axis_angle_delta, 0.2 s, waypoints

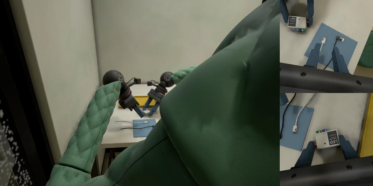R 739 244 800, -20 57 -79, 94 33 0, 56. L 635 308 851, 10 -55 -83, -99 -17 0, 29. Camera 24 421 1206, 91 -17 -38, -18 -98 1

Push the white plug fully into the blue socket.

right position: 0.0 0.0 -0.1; rotation: -0.73 -0.62 -0.29 0.2; gripper: 4.5
left position: 1.2 -1.5 -2.0; rotation: 0.15 -0.01 -0.99 5.9
